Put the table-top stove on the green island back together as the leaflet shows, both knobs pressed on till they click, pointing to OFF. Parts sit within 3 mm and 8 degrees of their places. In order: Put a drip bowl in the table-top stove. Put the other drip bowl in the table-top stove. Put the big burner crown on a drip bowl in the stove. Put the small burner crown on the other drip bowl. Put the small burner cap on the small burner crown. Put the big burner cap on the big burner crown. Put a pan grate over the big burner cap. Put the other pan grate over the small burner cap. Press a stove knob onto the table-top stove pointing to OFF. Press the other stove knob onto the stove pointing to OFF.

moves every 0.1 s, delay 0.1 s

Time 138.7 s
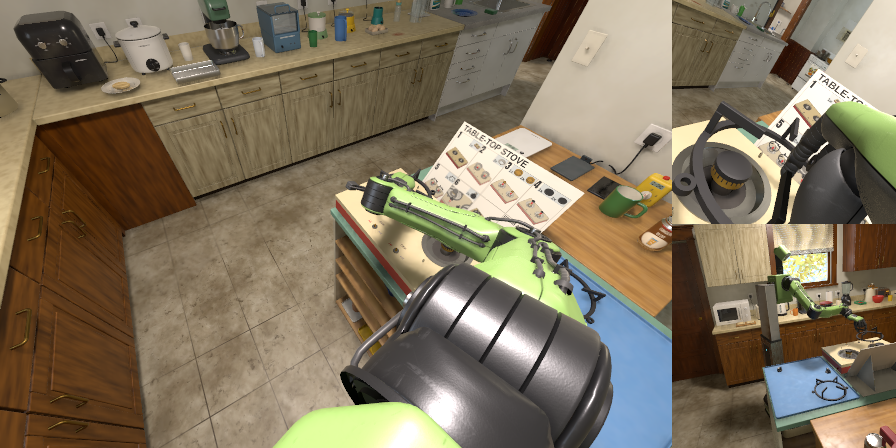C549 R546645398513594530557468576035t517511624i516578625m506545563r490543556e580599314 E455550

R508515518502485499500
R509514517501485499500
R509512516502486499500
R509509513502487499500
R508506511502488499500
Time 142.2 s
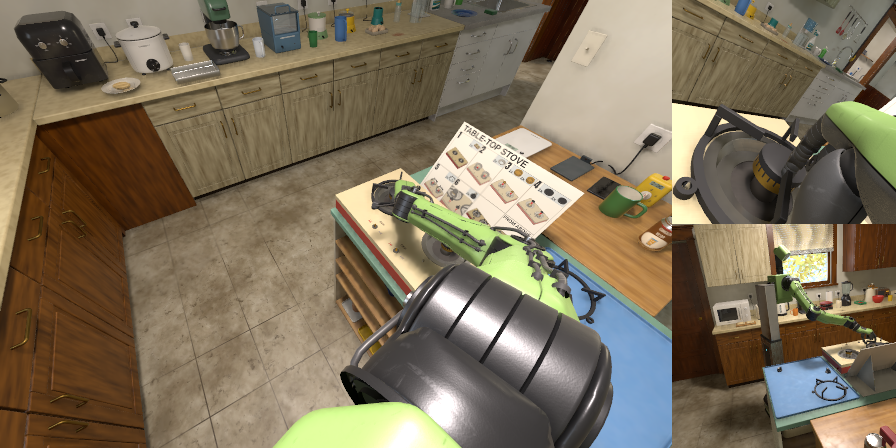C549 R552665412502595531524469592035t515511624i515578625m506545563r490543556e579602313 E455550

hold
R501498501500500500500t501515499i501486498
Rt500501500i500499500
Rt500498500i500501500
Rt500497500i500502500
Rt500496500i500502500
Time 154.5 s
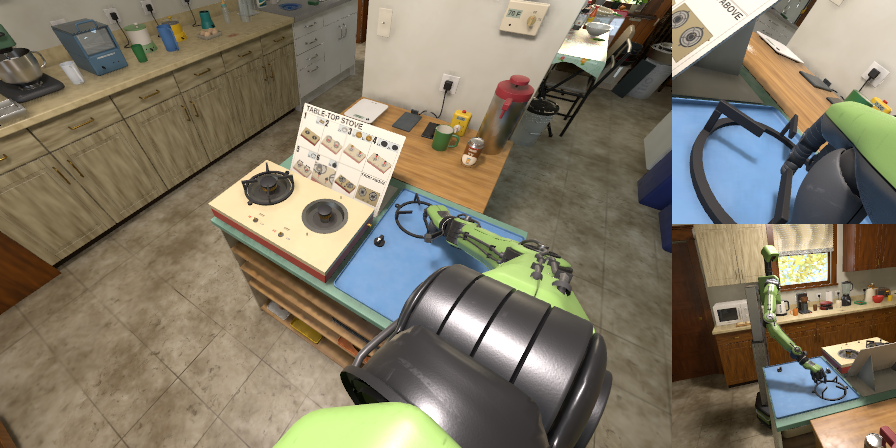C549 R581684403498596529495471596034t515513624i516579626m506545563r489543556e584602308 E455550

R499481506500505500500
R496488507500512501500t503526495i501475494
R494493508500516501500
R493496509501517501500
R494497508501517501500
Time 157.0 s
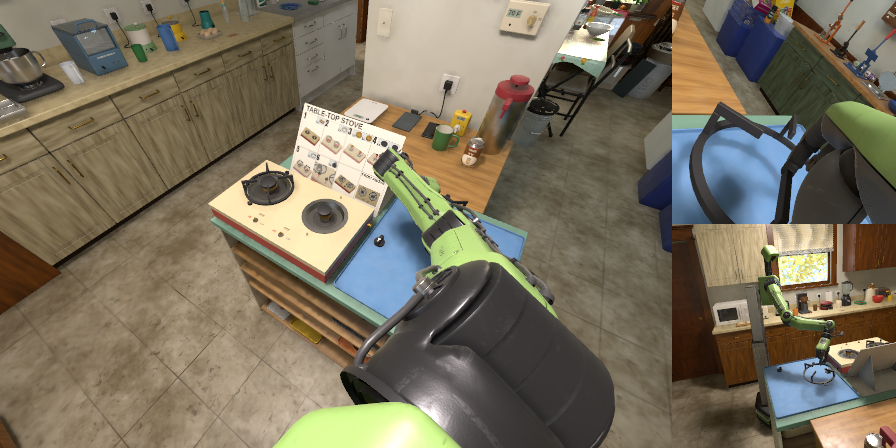C549 R570655402517599502598483509035t514512624i515579626m506545563r489543556e557602327 E455550

R512473493499517499500
R516472493500518498500
R519473492500517498500
R522474492500516498500t504526495
R522477492501514498500
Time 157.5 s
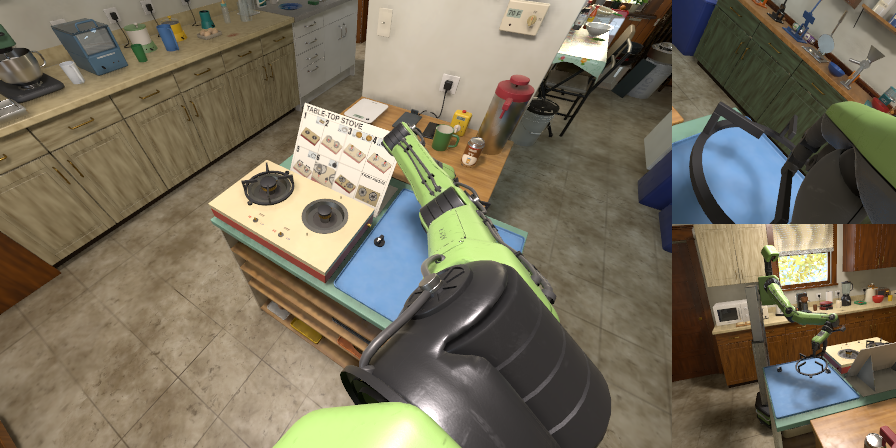C549 R579642400518598495596482477035t514512624i515579626m506545563r489543556e555594333 E455550

R521480493501512497500
R519483493501510498500
R516486494501508497500
R512489495501506497500
R507493496
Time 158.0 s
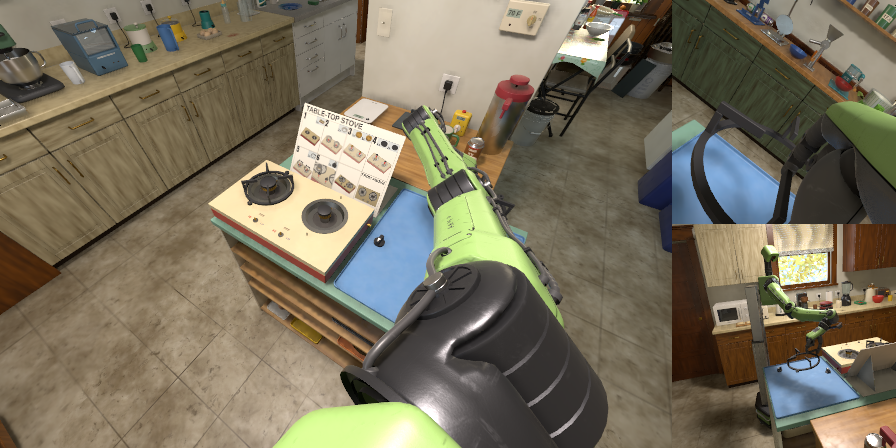C549 R589633397520598494589480458035t516512624i515579626m506545563r489543556e557587336 E455550

hold
R499498498499500499500
hold
B500500501
B500500507
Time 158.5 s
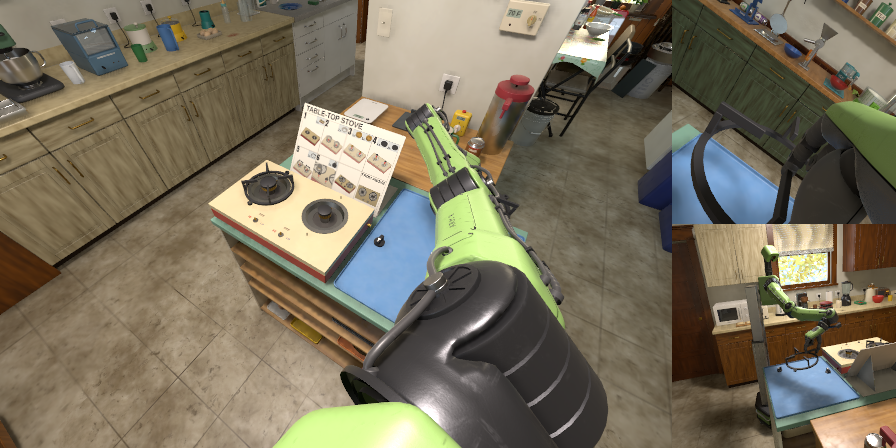C549 R590632397520598494588479457035t516512624i515579626m506545563r489543556e558586336 E455550

B500500518
B500500532
R497498499 B500500544
R496498499 B500500554
Re500501500 B500500563
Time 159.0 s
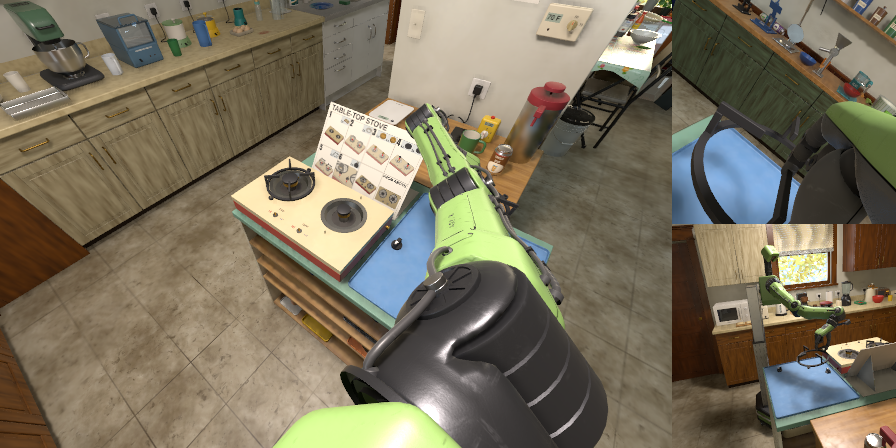C549 R590632397520598494588480457034t516513624i515579626m506545563r489543556e560586336 E455550

Re499497499 B500500570
R499496498e498492499 B500500574
B500500575
Re499498499 B500500574
Re499498499 B500500572
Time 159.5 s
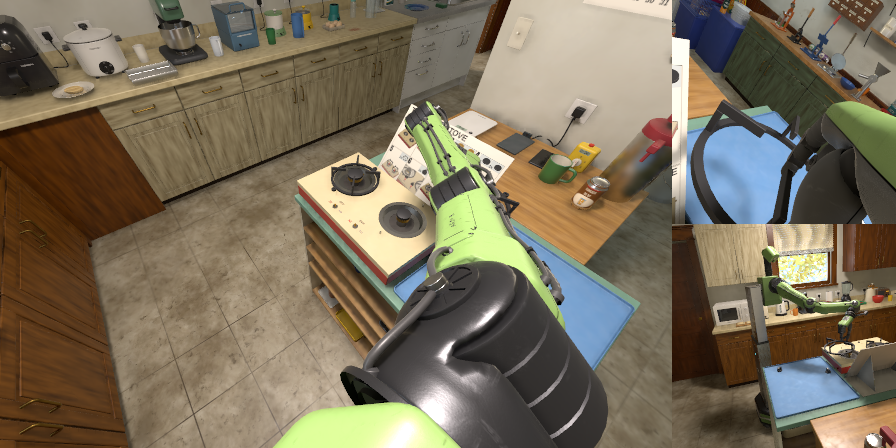C549 R589630397520598494588479457035t516513624i515579626m506545563r489543556e562585335 E455550

Re498492499 B500500566
Rt500526495e498493499 B500500559
Re498493499 B500500550
R501498498e498493499 B500500539
B500500526
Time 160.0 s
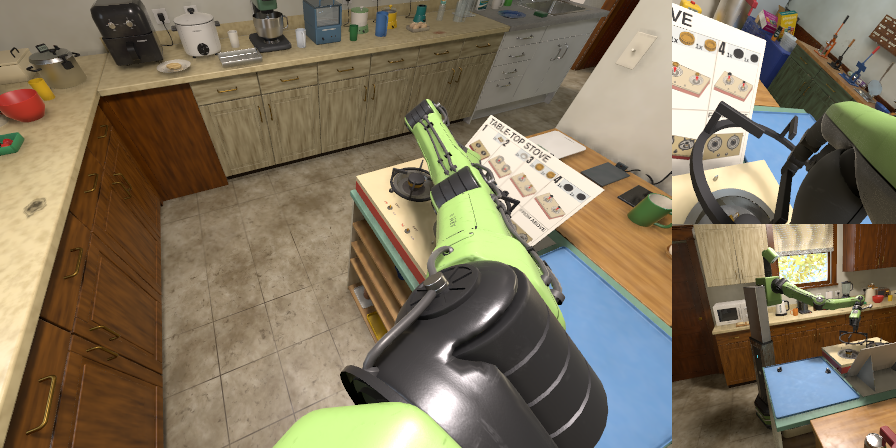C550 R590630397520598494588479457034t514513624i515579626m506545563r489543556e561586336 E455550

R502499498e499497499 B500500513
R502499498e500497500
Rt503526495e499491499
hold
hold
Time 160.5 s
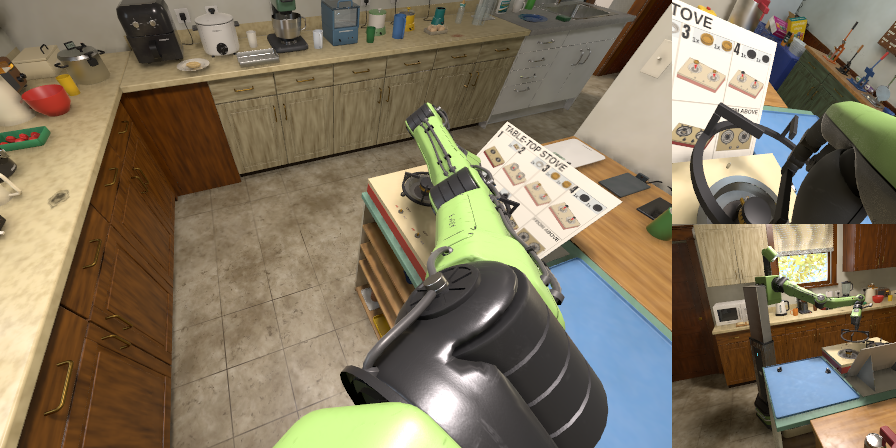C549 R590632397520598494588479457035t514512624i515579626m506545563r489543556e558586337 E455550

hold
hold
hold
hold
hold
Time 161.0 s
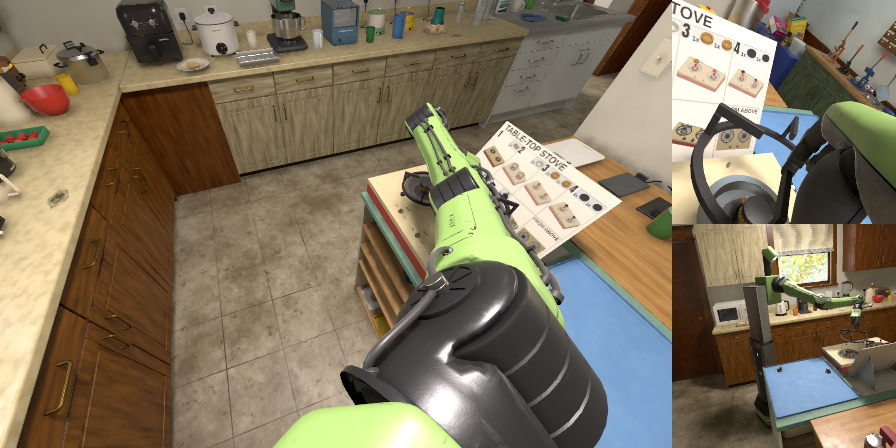C549 R590632397520598494588479457035t515512624i515579626m506545563r489543556e558586336 E455550

R499498499
R499501499e500503500
R499508499e499506500
R500515499e499513500
R499520498e500522500
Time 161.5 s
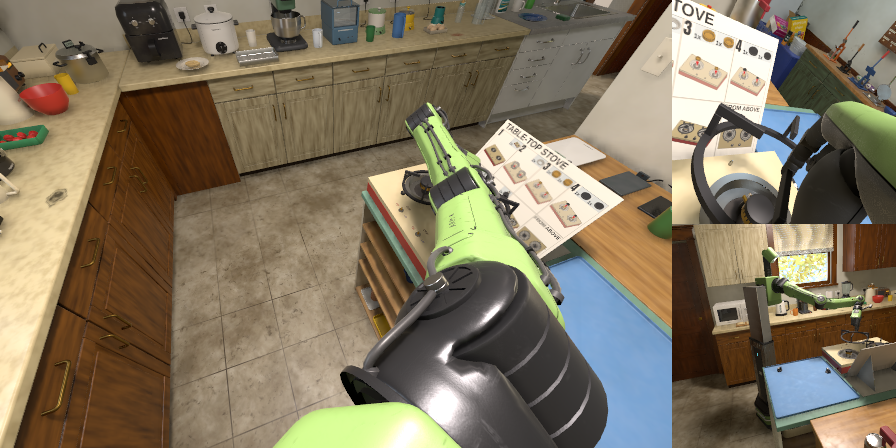C549 R590632397520598494588480457035t515512624i515579626m506545563r489543556e558585337 E455550

R500516499e501519500
R500510499e501512500
hold
Re500500500
Re499496500
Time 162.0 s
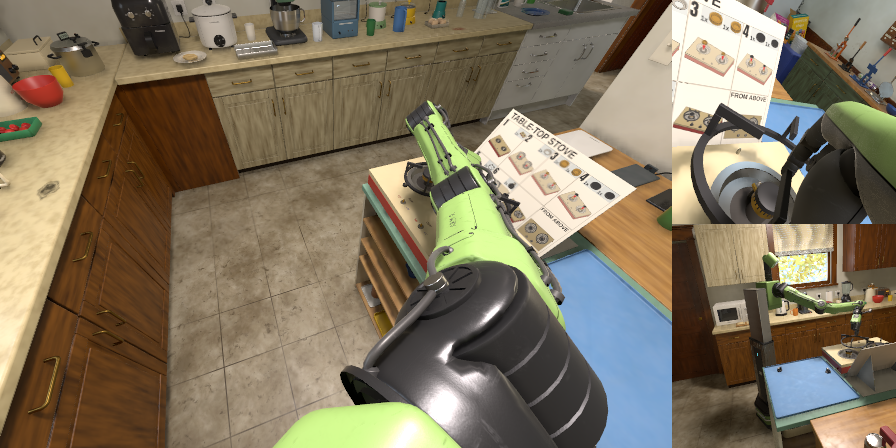C549 R590630397520598494588479457035t515513624i515579626m506545563r489543556e559585337 E455550

Re498492500
Re498493499
hold
hold
R504508498499499499500
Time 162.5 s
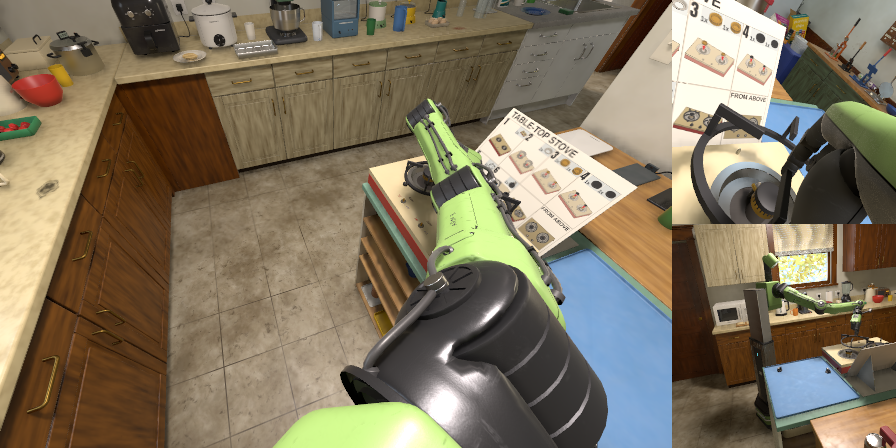C549 R590630397520598494588479457035t515512624i515579626m506545563r489543556e559585337 E455550

R508518495498499498500
R508524491497499497500
R505526486496499495500
R499523482495499494500t503526495
R495518481495499494500
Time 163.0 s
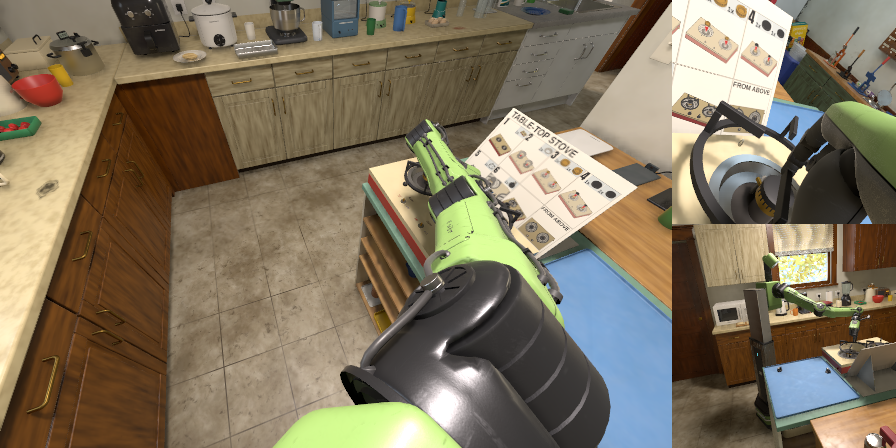C549 R593641393524596490588474460035t515512624i515579626m506545563r489543556e558589335 E455550

R495513486
R498510492499500497500
R499506496
R499501498499500499500
Re500500500
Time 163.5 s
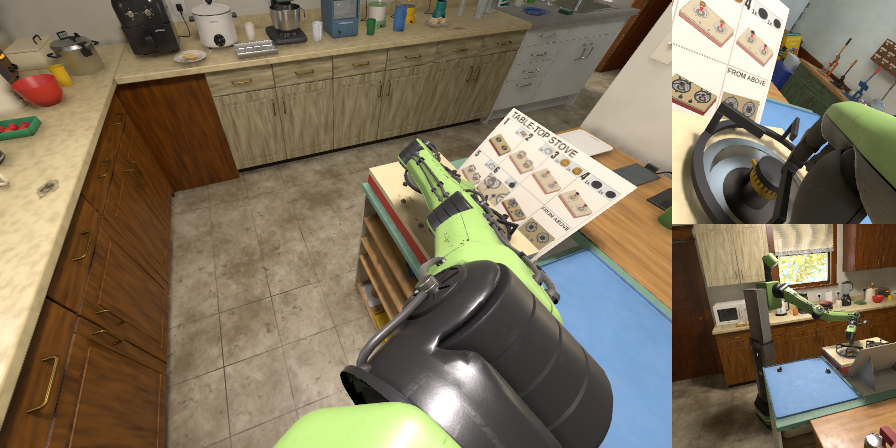C549 R592648388529595487587469462035t516512624i515579626m506545563r489543556e559595331 E455550

Re500497499
R500497498e499494499
Re499495498
R499499498
hold
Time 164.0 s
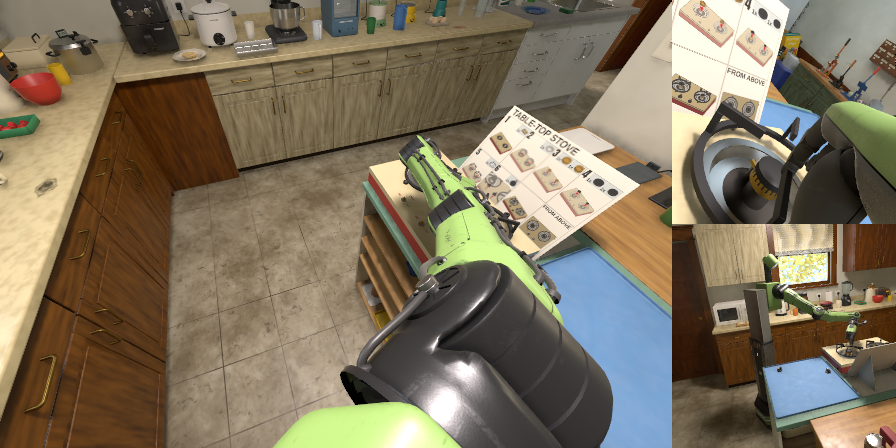C549 R592646389528595487587469462035t516512624i515579626m506545563r489543556e559594332 E455550

hold
R500499498499499499500
R500500497
R500501497
R500501498
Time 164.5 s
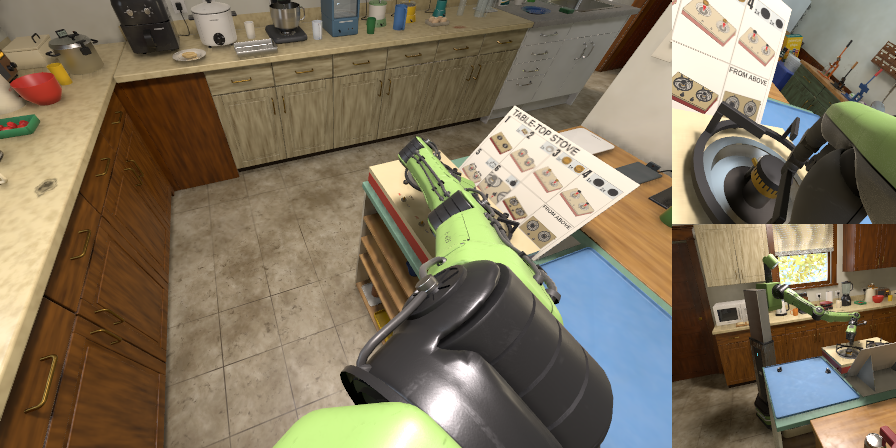C549 R592647388529595486587468463035t516512624i515579626m506545563r489543556e559595331 E455550

R500502498
R500502498
R500502498
R500502498500500499500e499502499
R500502498e498498499
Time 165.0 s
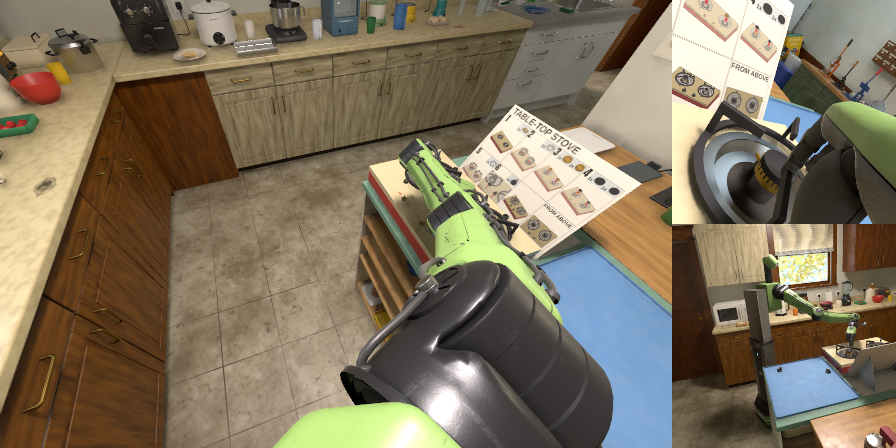C549 R592648388529595486587468463035t516512624i515579626m506545563r489543556e559595331 E455550

R500502498t500526495e497497499
R499504498500500499500e498501499
R500501499500500499500e498499499
R500501499
R499499500e501501499
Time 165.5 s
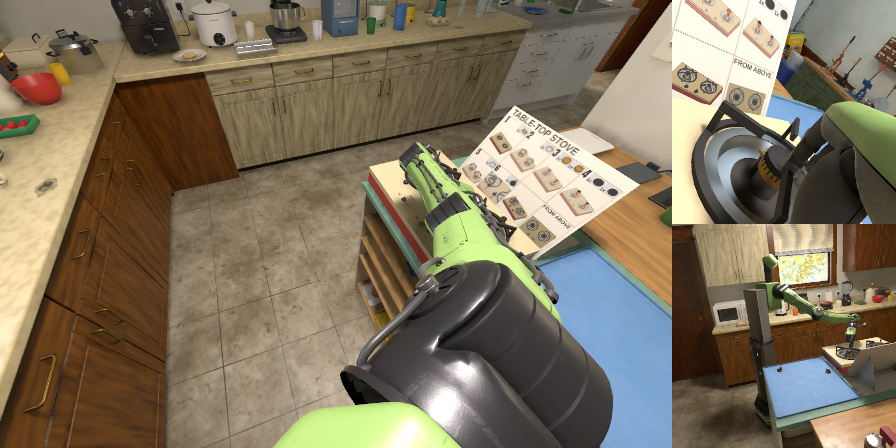C549 R592651388528595488588470462034t516513624i515579626m506545563r489543556e558596332 E455550

R500498499e500498499
hold
R500499498
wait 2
R500500498t500514499i501486498
R500499498t500501500i500499500
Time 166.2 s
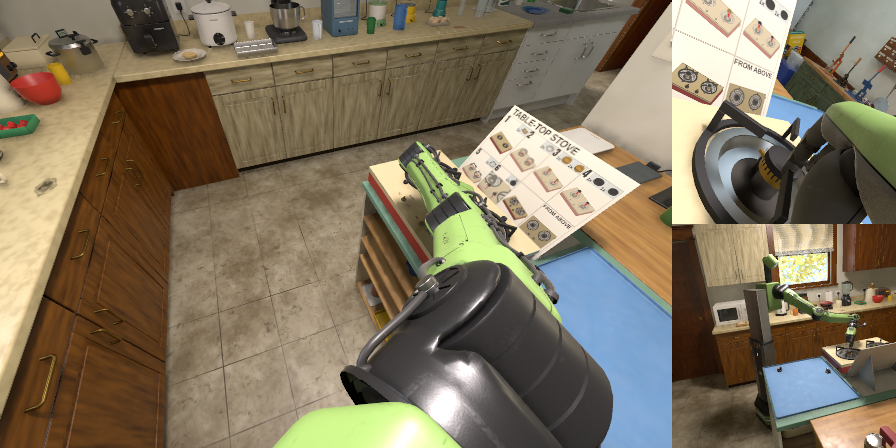C549 R592650388528595488588470462035t515513624i515580626m506545563r489543556e558596331 E455550

Rt500499500i500501500
Rt500498500i500502500
Rt500497500i500503500
R500497499t499494500i500507500m500499502r500499502
R501490500498501501500t499491500i500509500m500499506r500499505
R501483502497502502500t500494500r501499505
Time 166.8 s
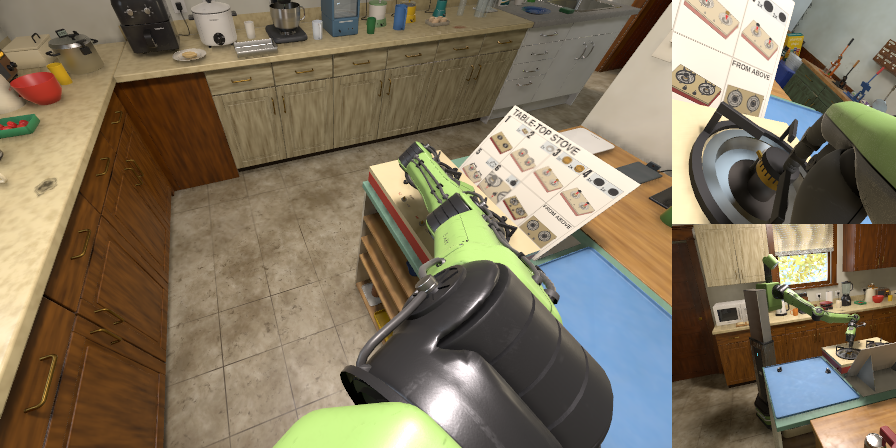C549 R592649388528595487587469463044t515507624i514587626m506544564r489542557e559596331 E455550

R502479504496502504500m500500506r501499506
R503479504496501506500i501500500m500500505r500499505
R505481505496499505500t500501500m500500505r500499504
R506484505497497504500
R505488504497497504500r500500501
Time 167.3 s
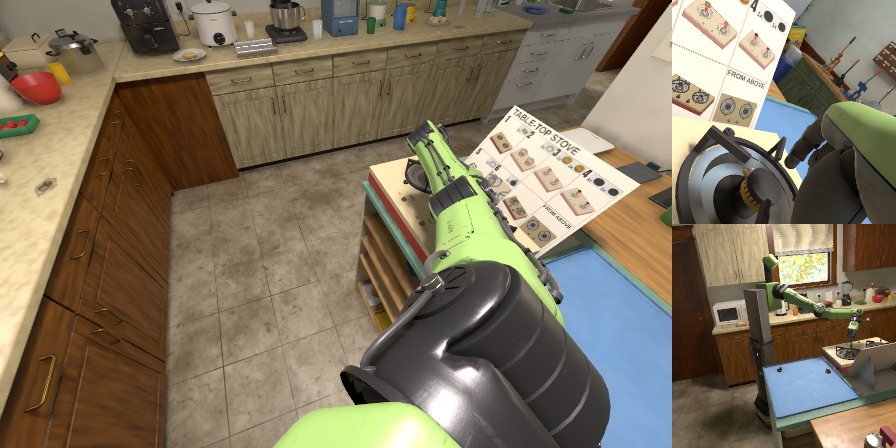C549 R594639390521596480589473464050t515502624i515591626m506544573r490540565e559589335 E455550

R504491502498498503500r500500501
R502495501
hold
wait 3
B500500499
B500500493
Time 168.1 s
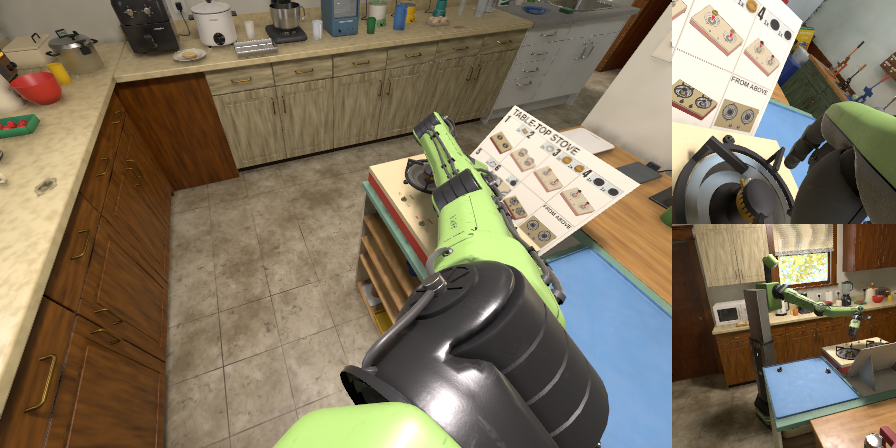C549 R595636391518596478591475467050t515503624i515591626m506544574r490540566e560586336 E455550

B500500481
R501499499 B500500467
B500500454
R502500499 B500500444
R502500499 B500500436
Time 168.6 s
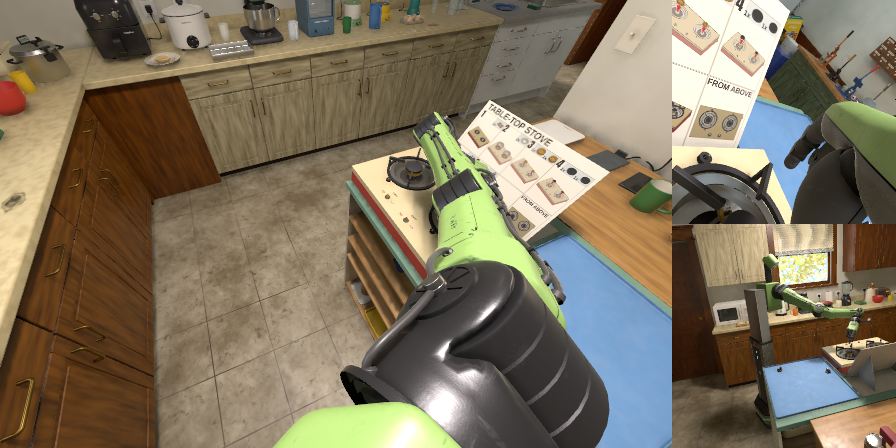C549 R596636391518596478591475467050t515503624i515591626m506544574r490540566e563586335 E455550

B500500429
B500500426
B500500425
R500500499500500500500 B500500428
B500500432
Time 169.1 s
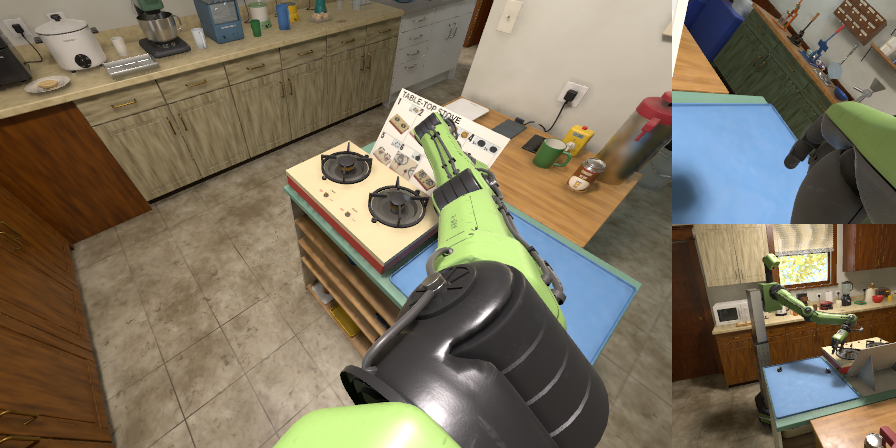C549 R596636391518596478591475467050t515503624i515591626m506544574r490540566e560586336 E455550

B500500438
B500500447
R499499500 B500500458
B500500471
R498499500 B500500484
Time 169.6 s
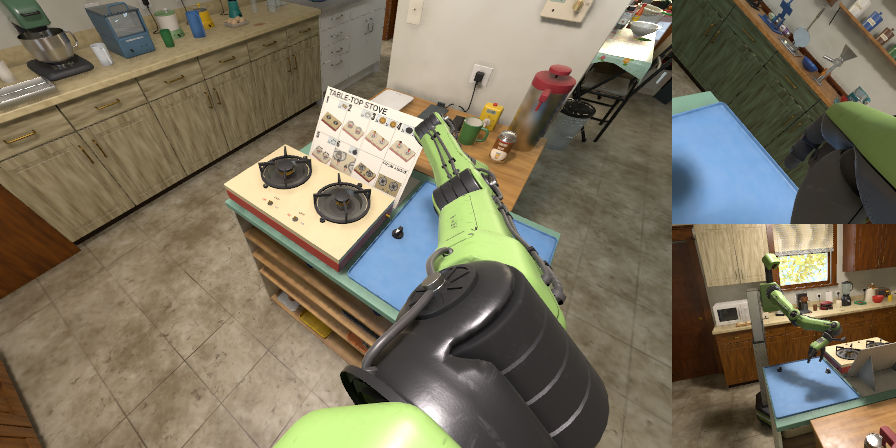C549 R596636391518596478591475467050t515503624i515591626m506544574r490540566e559586336 E455550

R497500501
R497500500
hold
hold
hold
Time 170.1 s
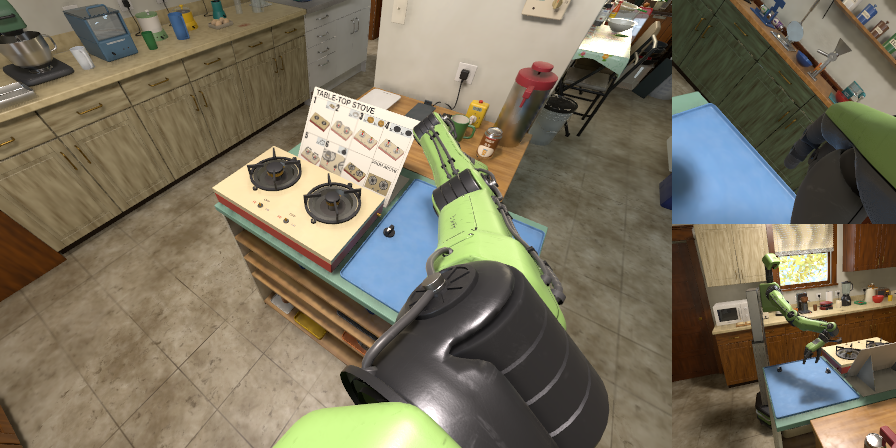C549 R595636391518596478591475467050t515503624i515591626m506544574r490540566e560586336 E455550

R500499500
R500495500e500496500
R500488500e500488500
R500481500e500481500
R499475499e501478500
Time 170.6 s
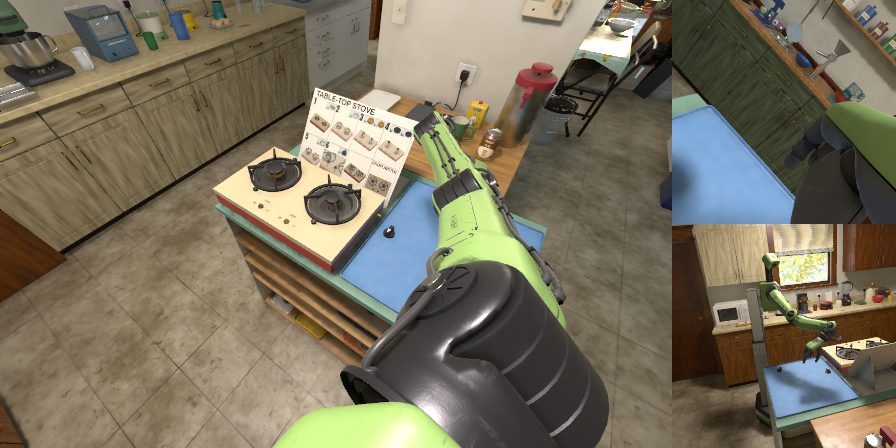C549 R595635391518596478591475467050t515503624i515591626m506544574r490540566e560586336 E455550

R499474499e501478500
R500476500e501478500
R500480500e500479500
R500479500e500479500
R500478499e500479500
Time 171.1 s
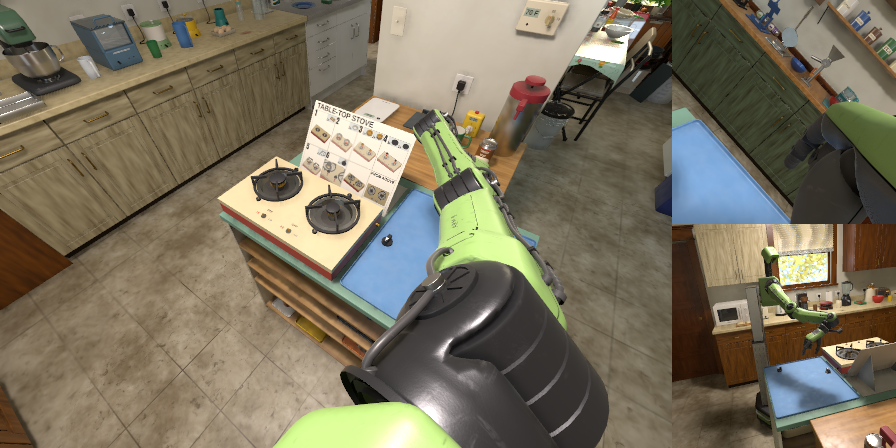C549 R595634391518596478591475467050t515503624i515591626m506544574r490540566e560586336 E455550

R500478499e500479500
R500483499e499480500
R500490500e498485500
hold
hold
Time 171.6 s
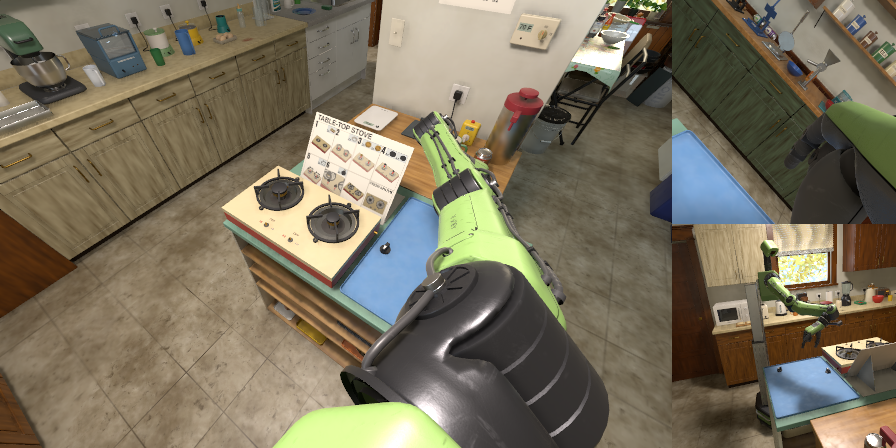C549 R595635391518596478591475467050t515503624i515591626m506544574r490540566e560586336 E455550

hold
hold
hold
R494509498500498499500t500508500i500494500
R488520497500497497500t500511500i500490500
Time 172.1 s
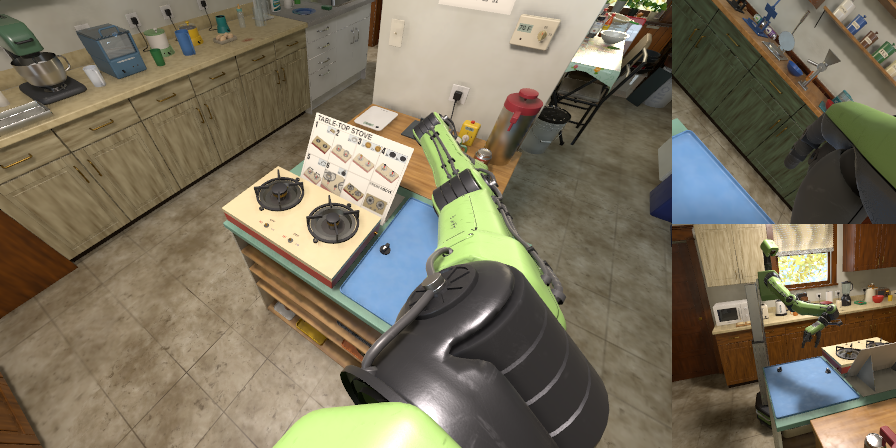C549 R595636391518596478591475467049t515503624i515590626m506544574r490540566e560586336 E455550

R482530495501494496500t500502500i500499500
R480535492502492495500t500510500i500492500m500500498r500500498
R478540487504490494500t500499500i500500499m500499500r500499500
R479542483505489495500t500509499i500491499m500500499r500500499
R481542478505489496500t499500500i500499500m500500501r500500501
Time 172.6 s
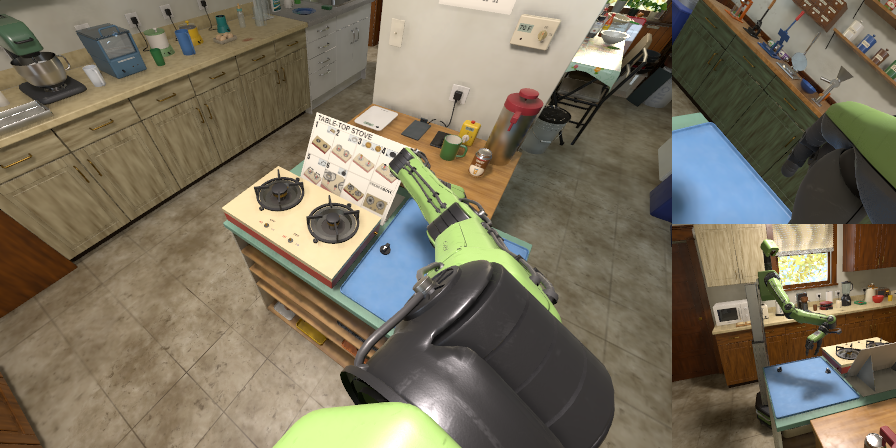C549 R586654386530594485592468479034t515513624i515581625m506543574r490540565e559599328 E455550

R484540474506489498500t500507500i500492500m500500499r500501500
R487538470506489499500t500498500i500502500m500500501r500500501
R490535465506490500500
R493531461506491501500t500496500
R496528457506491503500
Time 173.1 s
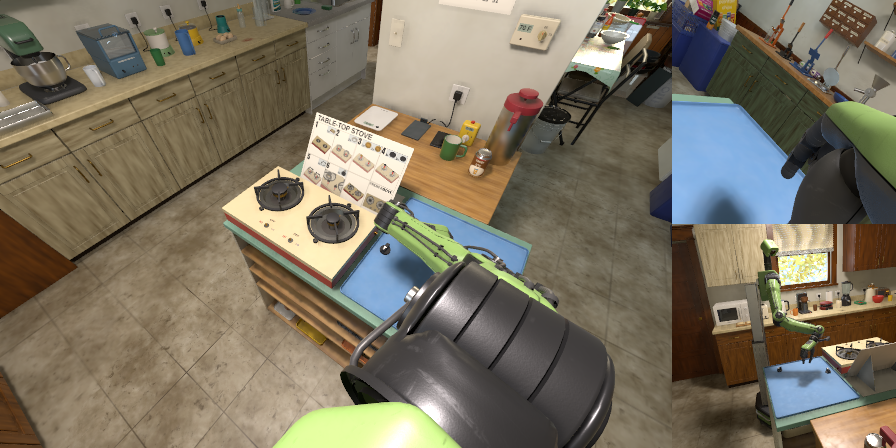C549 R579673372534594501594466493030t515516624i515578625m506544574r490540566e568612310 E455550

R499524455506492504500
R502520453506493505500
R505515452506493506500
R507510451505494507500
R508506451504495508500
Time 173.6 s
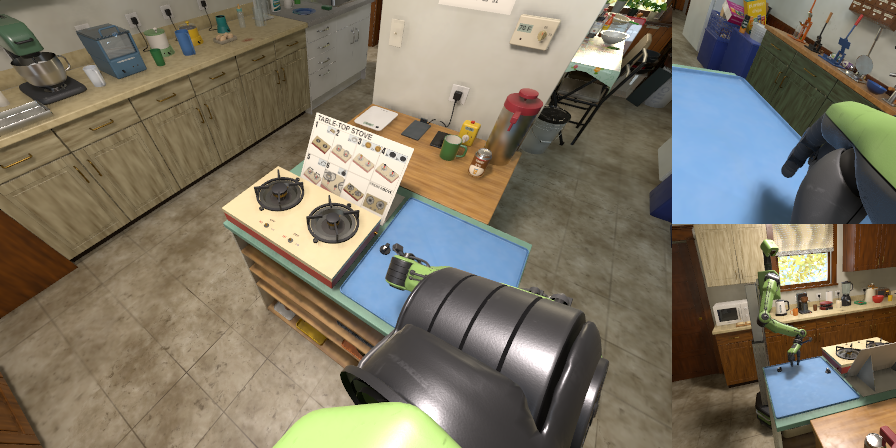C549 R580685346524595518597475505033t515514624i515580625m506544574r490540566e585612289 E455550

R510502452504496508500
R511499456503498508500
R510497461502498508500
R510496468501498507500
R509497475500499506500
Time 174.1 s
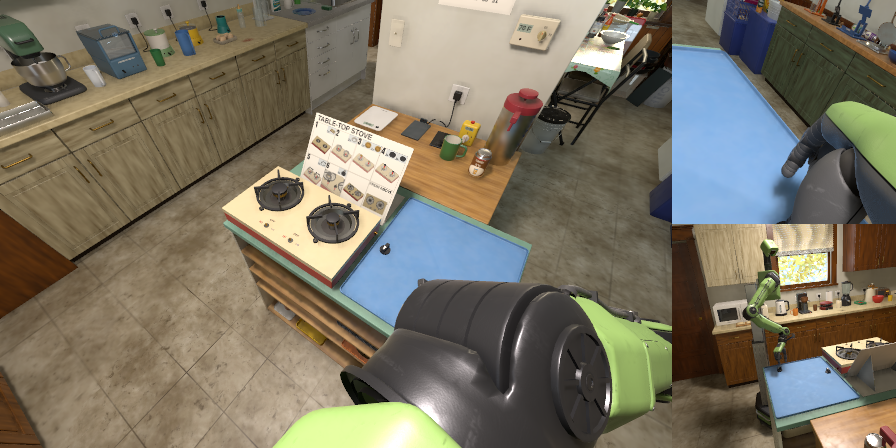C549 R586685323508597525599489510033t515514624i515580625m506544574r490540566e602597277 E455550

R506502484499500504500
R503507492
R501506497499501501500
hold
hold
